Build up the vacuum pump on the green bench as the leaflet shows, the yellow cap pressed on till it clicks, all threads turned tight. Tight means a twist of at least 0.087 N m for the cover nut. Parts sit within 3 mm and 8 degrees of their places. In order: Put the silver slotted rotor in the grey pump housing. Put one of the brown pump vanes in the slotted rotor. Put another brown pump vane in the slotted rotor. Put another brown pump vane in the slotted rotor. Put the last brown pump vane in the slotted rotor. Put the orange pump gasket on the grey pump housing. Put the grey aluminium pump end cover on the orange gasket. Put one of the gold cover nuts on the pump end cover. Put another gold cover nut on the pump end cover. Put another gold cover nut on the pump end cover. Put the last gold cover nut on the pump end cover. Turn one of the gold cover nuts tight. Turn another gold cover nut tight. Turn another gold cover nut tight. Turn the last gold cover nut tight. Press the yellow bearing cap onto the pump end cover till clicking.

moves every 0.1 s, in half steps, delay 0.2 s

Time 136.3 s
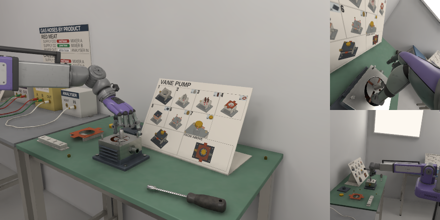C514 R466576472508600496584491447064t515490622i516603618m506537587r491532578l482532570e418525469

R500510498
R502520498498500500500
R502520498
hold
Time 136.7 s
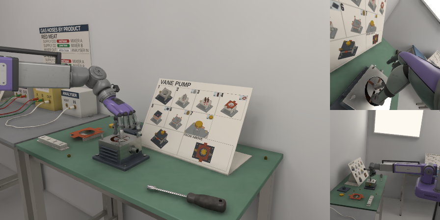C514 R466578472507600495584491447064t515490622i516603618m506537587r491532578l482532570e418526469

hold
R501500496
R501500496500500500500
R503500495
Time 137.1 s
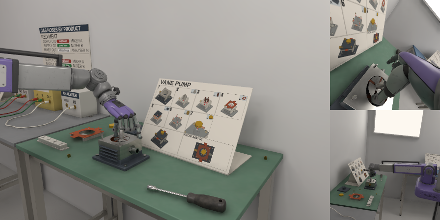C514 R466579472507600495584491447065t515490622i516603618m506537587r491532578l482532570e418528469

hold
hold
Rt500501501
hold
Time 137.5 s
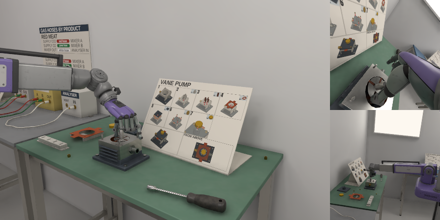C514 R467579471507600495584492447065t515489622i516603618m506537587r491532578l482532570e419528469

hold
hold
R502500498
R503500495t500502500
hold
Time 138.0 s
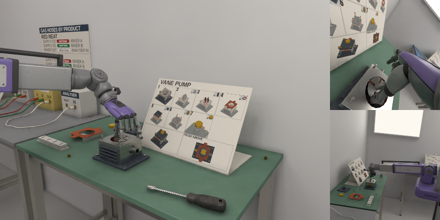C514 R467579471507600495584492447065t515489622i516603618m506537587r491532578l482532570e419528469

R501500496
R502500498
hold
Rt500503500
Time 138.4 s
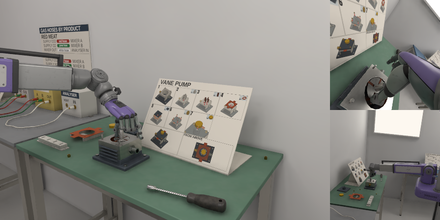C514 R467579471507600495584492447066t515489622i516603618m506537587r491532578l482532570e419528469

hold
Rt500504501
R500496498
R500484498t499502501
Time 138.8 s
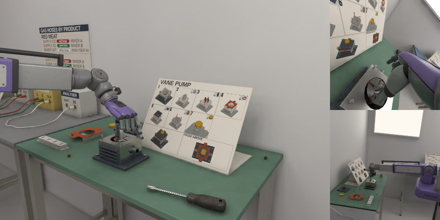C514 R467579471507600495584492447064t515490622i516603618m506537587r491532578l482532570e420528469

R498478502500486498500
R497482507500462500500t500499500
R496490513500436500500t500498499
R496494517500416500500
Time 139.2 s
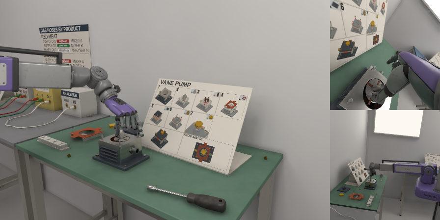C514 R467577471507600495587491452062t515492623i516603618m506537587r491532578l482532570e419526468

R495496519502406500500
R495498519502402500500t500499500
R494498517502400500500
R494496515502400500500
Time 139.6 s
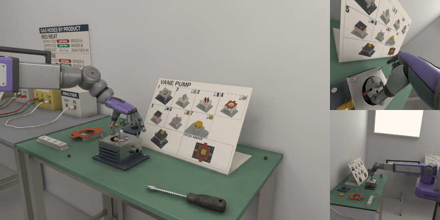C514 R467576475508600498600492496064t515491622i516603618m506537587r491532578l482532570e415525457

R496496513504408499500
R498494512504422499500
R499496508504446499500
R499496504504472499500
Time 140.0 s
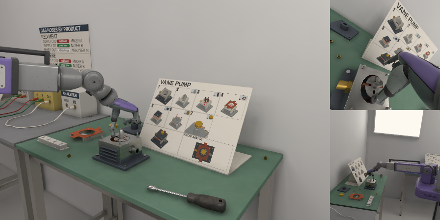C514 R465576479507600504579492561065t515490622i516603618m506537587r491532578l482532570e420525445

hold
hold
hold
R485500506500478502500
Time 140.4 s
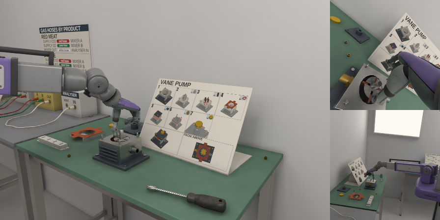C514 R465576480507600506566491574065t515490622i516603618m506537587r491532578l482532570e424525441

R468502517498452502500
R451502527498426502500
R442504533500412502500
R446504530502416502500
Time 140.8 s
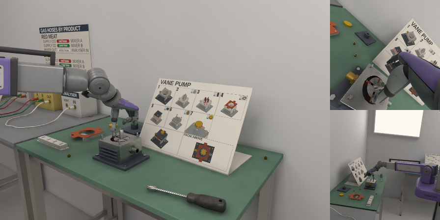C514 R461576482505600506551492586065t515490622i516603618m506537587r491532578l482532570e426525441

R457508524502432502500
R474514514502460502500
R488522504
R496516499
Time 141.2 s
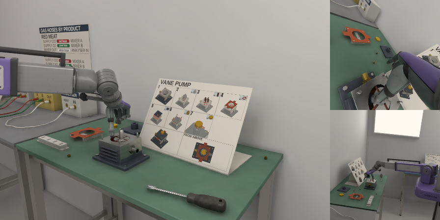C514 R452577487501600508505492600065t515490622i516603618m506537587r491532578l482532570e432526443

R500508498500498502500
hold
hold
hold
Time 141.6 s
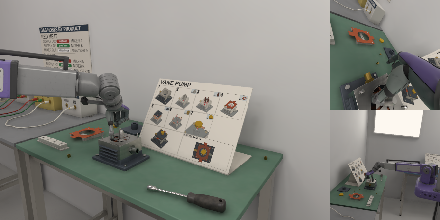C514 R452580487500600508500492600065t515490622i516603618m506537587r491532578l482532570e433529444

R500498500
R502498500
R504498499
R504500499
R504500499t499501500
R504500499
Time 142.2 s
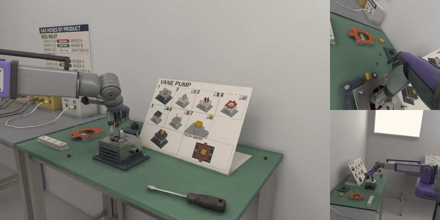C514 R452580488499600508500492600065t516489622i516603618m506537587r491532578l482532570e434529444

R504498499
Rt497502500
hold
Rt495502500
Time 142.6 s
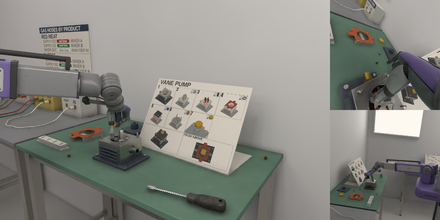C514 R453580488499600508501492600065t518489622i516603618m506537587r491532578l482532570e435529444

hold
R498494498t494501500
R496486499
R495472495500506500500t494501500
R499458490498516500500
R509454478494538501500t501500500
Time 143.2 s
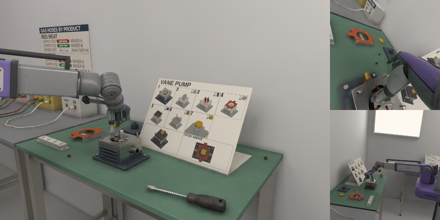C514 R452580488499600508501492600064t516490622i516603618m506537587r491532578l482532570e434528444

R521462467490564503500t503499500
R528472459488578504500t504499500
R527478462490572501500
R518484473494552499500
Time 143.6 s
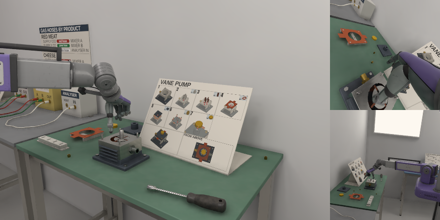C514 R454572484500600505523495597064t513491622i516603618m506537587r491532578l482532570e429521442

R508492487496526499500
hold
hold
hold
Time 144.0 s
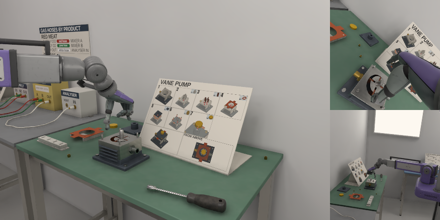C514 R458569479499600500556500583065t515490622i516603618m506537587r491532578l482532570e424517441

R484500512t500503500i500499501
R464502528t500506500i500496501
R438512547t500509500i500493502
R422520560500502500500t500511500i500491502
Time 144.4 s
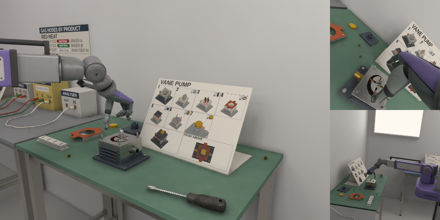C514 R456569480500600500556500583063t515492622i516603619m506537587r491532578l482532570e423517442

R413526569t500511500
R411528569500502500500t500511500i500496501
R409530570502502500500t500504500i500498501
R409530570502502500500t500501500i500495501
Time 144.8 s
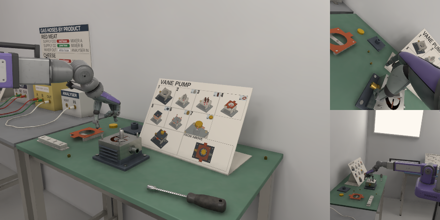C514 R442573492500600499557501582046t515504622i516594621m506537587r491532578l482532570e411520451

R409530570t500501500
R413528569500502500500i500494501
R413528569
R411528569500502500500t500501500
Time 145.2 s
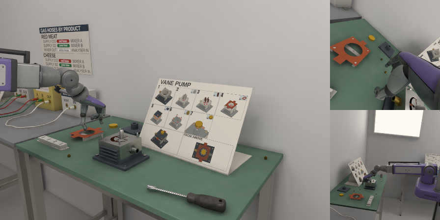C514 R425579506500600500558500581040t515508622i516589622m506537587r491532578l482532570e396525461

R411528569502502500500t500501500
R413528567i499499500
R429528555
R449526540
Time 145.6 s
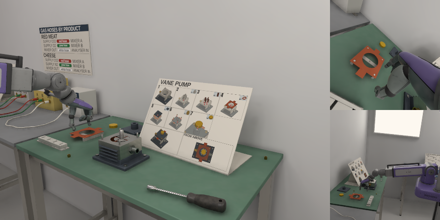C514 R408585519501600500560500580037t515509622i516586623m506537587r491532578l482532570e382529473

R475516520500502502500
hold
R500498498
hold
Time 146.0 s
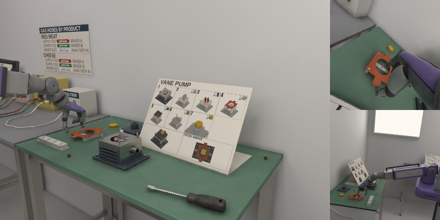C514 R399590527501600500560500580037t515509622i515586623m506537587r491532578l482532570e374534481

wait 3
R502498498
hold
hold
R501518496500496500500
R499536496502494500500
R500544498
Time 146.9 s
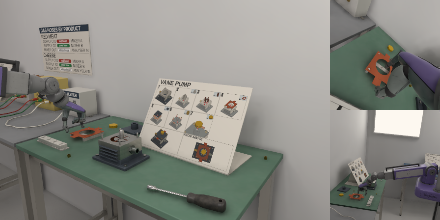C514 R399590527500600500560500580037t515509622i515586623m506537587r491532578l482532570e374534481

R500538498
R502522498500500500500
hold
hold
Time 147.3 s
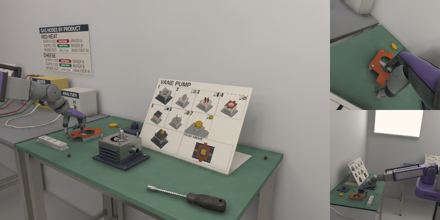C514 R399597527500600500558499581037t515509622i515586623m506537587r491532578l482532570e374540480

hold
Rt500502500i500493500
Rt500503500i500492500
Rt500503500i500492500
Rt500503500i500493500
